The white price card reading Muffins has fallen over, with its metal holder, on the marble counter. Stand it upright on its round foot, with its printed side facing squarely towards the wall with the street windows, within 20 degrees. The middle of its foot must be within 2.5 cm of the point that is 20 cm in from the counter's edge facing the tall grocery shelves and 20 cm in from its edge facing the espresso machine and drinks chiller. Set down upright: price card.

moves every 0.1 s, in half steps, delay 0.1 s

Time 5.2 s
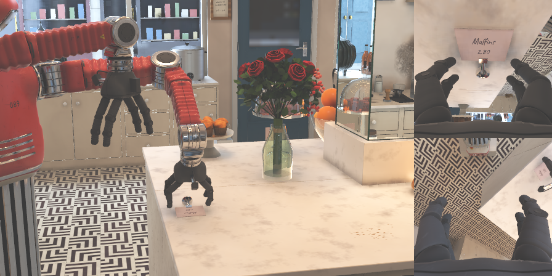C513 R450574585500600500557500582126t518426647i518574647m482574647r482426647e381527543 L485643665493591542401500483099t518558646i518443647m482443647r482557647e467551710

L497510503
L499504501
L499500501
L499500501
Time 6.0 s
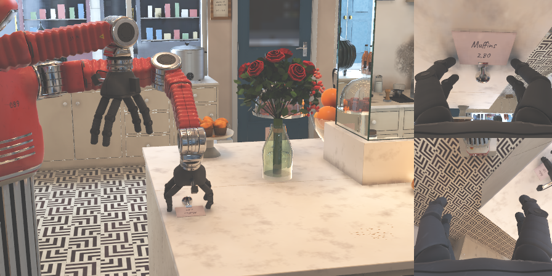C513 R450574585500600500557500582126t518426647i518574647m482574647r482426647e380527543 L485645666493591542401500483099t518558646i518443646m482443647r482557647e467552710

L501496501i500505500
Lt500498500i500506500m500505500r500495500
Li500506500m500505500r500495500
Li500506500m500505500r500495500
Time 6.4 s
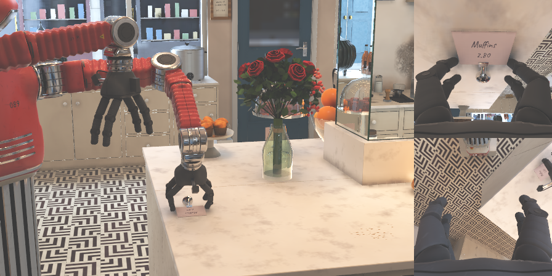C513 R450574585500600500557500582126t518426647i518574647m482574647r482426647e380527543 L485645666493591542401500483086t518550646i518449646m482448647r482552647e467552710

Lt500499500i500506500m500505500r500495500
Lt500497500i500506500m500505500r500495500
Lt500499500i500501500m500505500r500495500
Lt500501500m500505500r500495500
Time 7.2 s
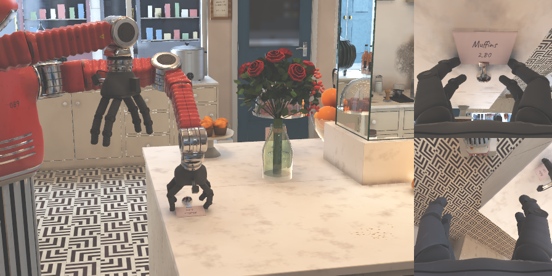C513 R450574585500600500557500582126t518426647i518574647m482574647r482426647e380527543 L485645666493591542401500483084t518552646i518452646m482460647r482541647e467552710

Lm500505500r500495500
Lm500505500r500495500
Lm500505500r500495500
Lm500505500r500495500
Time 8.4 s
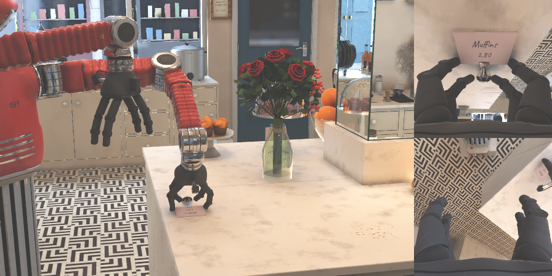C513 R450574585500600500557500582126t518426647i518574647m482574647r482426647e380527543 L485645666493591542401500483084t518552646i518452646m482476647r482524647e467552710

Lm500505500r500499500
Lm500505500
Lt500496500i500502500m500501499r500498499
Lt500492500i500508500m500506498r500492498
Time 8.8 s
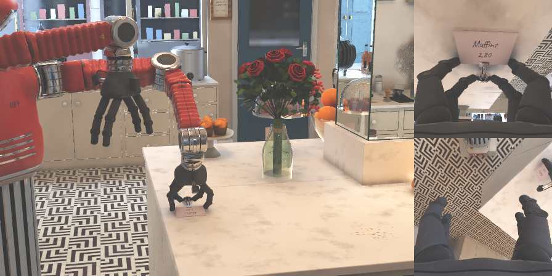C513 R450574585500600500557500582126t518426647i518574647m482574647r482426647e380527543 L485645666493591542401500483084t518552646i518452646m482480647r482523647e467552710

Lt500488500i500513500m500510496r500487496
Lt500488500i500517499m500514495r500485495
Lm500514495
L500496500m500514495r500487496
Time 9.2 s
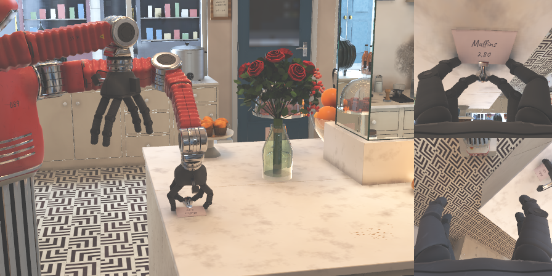C513 R450574585500600500557500582126t518426647i518574647m482574647r482426647e380527543 L485645666493591542401500483078t518548647i518453646m482481646r482520646e467552710

L500492500
L499484501
L499476501t500490499i500511499m500513497r500486497
L499468501t500491499i500509499m500509499r500490498
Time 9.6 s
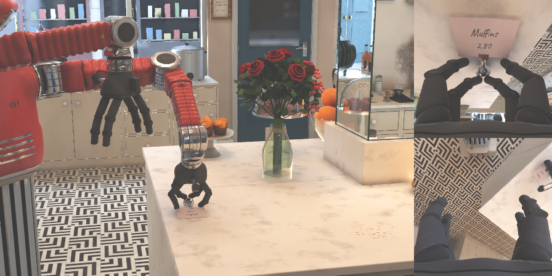C513 R450574585500600500557500582126t518426647i518574647m482574647r482426647e380527543 L485643666493591542401500483054t518538646i518468645m482493642r482509643e467551710

L497470500t500499500i500499501m500492505r500507504
L497482500t500500501i500499502m500494504r500505503
Lt500498501i500501502m500498503r500501503
Lm500503501
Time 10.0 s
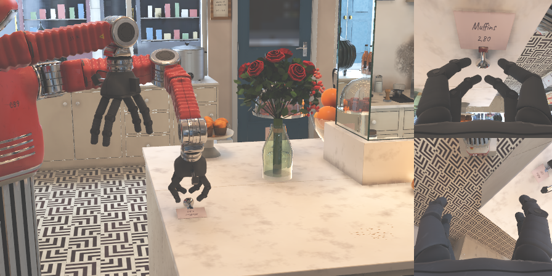C513 R450574585500600500557500582126t518426647i518574647m482574647r482426647e380527543 L485639666493591541401500483047t518534646i518471646m482489646r482511646e466549712

Lt500495500i500505500m500505500r500496500
Lt500495500i500506500m500505500r500494500
Lt500495500i500506500m500504500
Lt500495500i500505500
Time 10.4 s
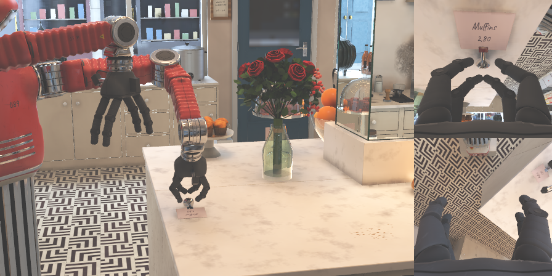C513 R450574585500600500557500582126t518426647i518574647m482574647r482426647e380527543 L485639666493591542401500483035t518527647i518477647m482493647r482508647e467549712

Lt500495500i500506500r500497499
Lt500495500i500506500
Lt500495500i500506500
Lt500495500i500506500
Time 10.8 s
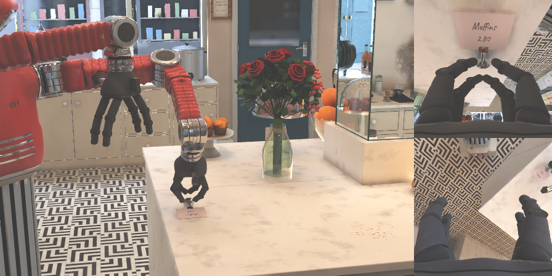C513 R450574585500600500557500582126t518426647i518574647m482574647r482426647e380527543 L485639666493591542401500483022t518521647i518483647m482493648r482507648e467549712

Lt500495500i500506500
Lt500495500i500506500
Lt500495500i500506500
Lt500495500i500506500
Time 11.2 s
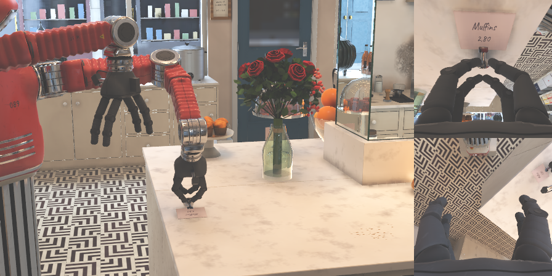C513 R450574585500600500557500582126t518426647i518574647m482574647r482426647e380527543 L485639666493591542401500483010t518515647i518490647m482493648r482507648e467549712

Lt500500499i500495500m500492499r500508499
Lt500505500i500490500m500489499r500511499
Lt500509500i500486499m500486499r500514499
Lt500511501i500487500m500486500r500514500
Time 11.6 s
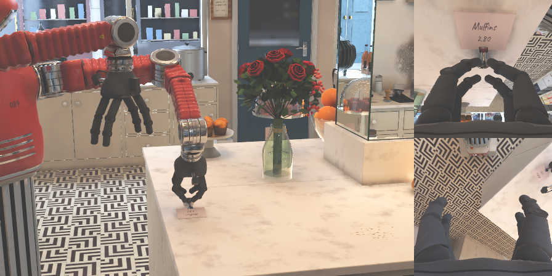C513 R450574585500600500557500582126t518426647i518574647m482574647r482426647e380527543 L485639666493591542401500483013t518516646i518486647m482487647r482514647e467549712

Lt500511500i500487500m500487500r500513500
Lt500511500i500487500m500487500r500512500
Lt500511500i500488500m500488500r500512500
Lt500511500i500488500m500488500r500512500
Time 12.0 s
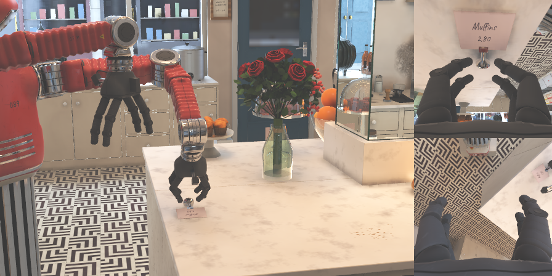C513 R450574585500600500557500582126t518426647i518574647m482574647r482426647e380527543 L485639666493591542401500483042t518529647i518471647m482471647r482528647e467549712

Lt500512500i500488500m500488500r500512500
Lt500512500i500488500m500488500r500512500
Lt500512500i500488500m500488500r500512500
Lt500511500i500488500m500488500r500512500
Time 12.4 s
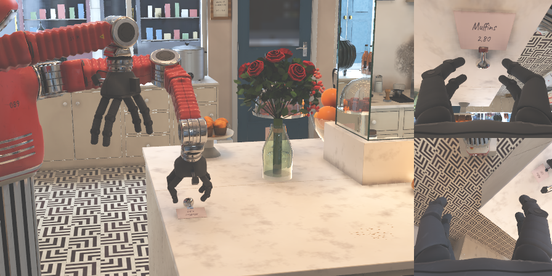C513 R450574585500600500557500582126t518426647i518574647m482574647r482426647e380527543 L485639666493591542401500483070t518543647i518458647m482458647r482542647e467549712

Lt500511500i500488500m500488500r500512500
Lt500509500i500490500m500490500r500510500
hold
hold
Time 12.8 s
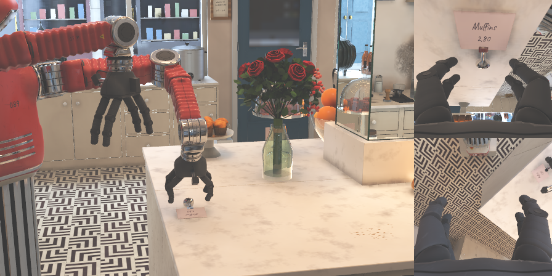C513 R450574585500600500557500582126t518426647i518574647m482574647r482426647e380527543 L485639666493591542401500483096t518556647i518444647m482444647r482556647e467549712

hold
hold
L499496499
L500496494
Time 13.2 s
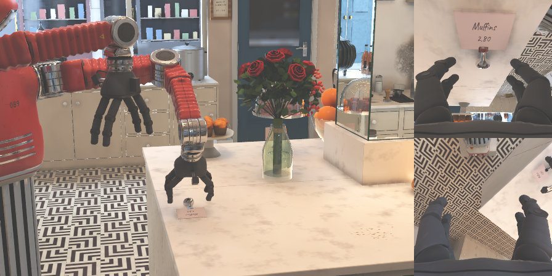C513 R450574585500600500557500582126t518426647i518574647m482574647r482426647e380527543 L485639666493591542401500483099t518558647i518443647m482443647r482557647e467549712

L501498490
L501500487
L502502486500502500500
L501504487
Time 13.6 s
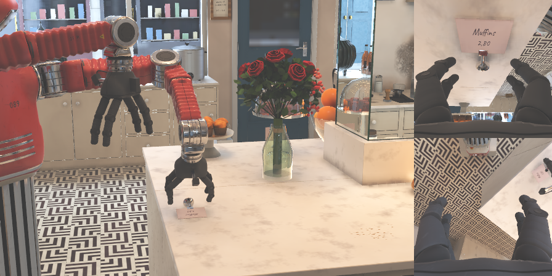C513 R450574585500600500557500582126t518426647i518574647m482574647r482426647e380527543 L486639663493591542401500483099t518558647i518443647m482443647r482557647e467550710

L500508492
L498512496
L499514499
L499514501
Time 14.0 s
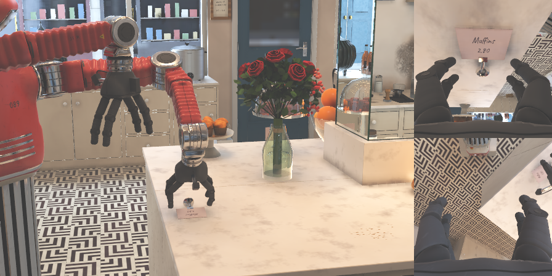C513 R450574585500600500557500582126t518426647i518574647m482574647r482426647e380527543 L486642662493591542401500484099t518558647i518443647m482443647r482557647e468551707

L499512501
L499510501
L499508501
L499506501
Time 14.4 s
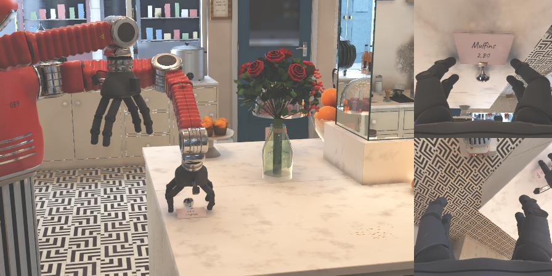C513 R450574585500600500557500582126t518426647i518574647m482574647r482426647e380527543 L486645662493591542401500484099t518558647i518443647m482443647r482557647e468552706

hold
L499502501
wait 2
L499500501t500497500i500501500m500501500r500499500
L499498501t500494500i500504500m500504500r500496500
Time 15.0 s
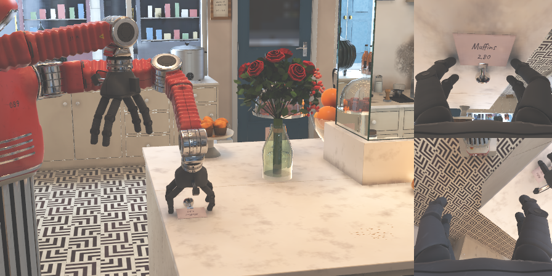C513 R450574585500600500557500582126t518426647i518574647m482574647r482426647e380527543 L486645662494591542401501483099t518558647i518443647m482443647r482557647e468553706

hold
Li500505500m500504500r500496500
Li500505500m500504500r500496500
Li500505500m500504500r500496500
Lt500498500i500506500m500504500r500496500
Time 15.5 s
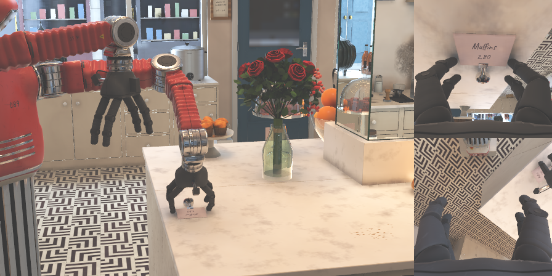C513 R450574585500600500557500582126t518426647i518574647m482574647r482426647e380527543 L486645662493591542401500484090t518552647i518446646m482449647r482551647e468553706

Lm500504500r500495500
Lt500497500i500506501m500505500r500495500
Lt500497500i500506501m500505500r500495500
Lt500497500m500505500r500495500
Lt500497500i500505500m500505500r500495500
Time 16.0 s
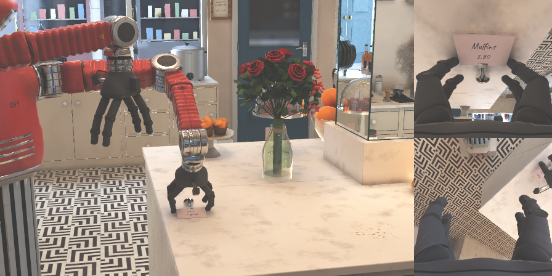C513 R450574585500600500557500582126t518426647i518574647m482574647r482426647e380527543 L486645662493591542401500484085t518550647i518449646m482454647r482546647e468553706

Lt500501500i500505500m500505500r500495500
Lt500502500i500501500m500505500r500495500
Lm500505500r500495500
Lm500505500r500495500
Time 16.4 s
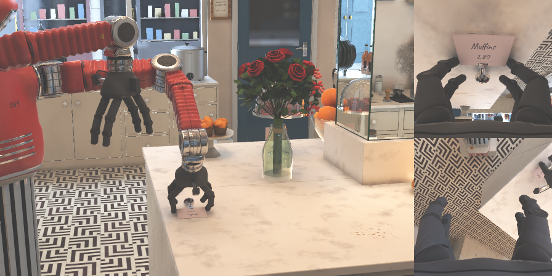C513 R450574585500600500557500582126t518426647i518574647m482574647r482426647e380527543 L486645662493591542401500484084t518550647i518450646m482459647r482541647e468553706

Lm500505500r500495500
Lm500505500r500495500
Lm500505500r500495500
Lm500505500r500495500
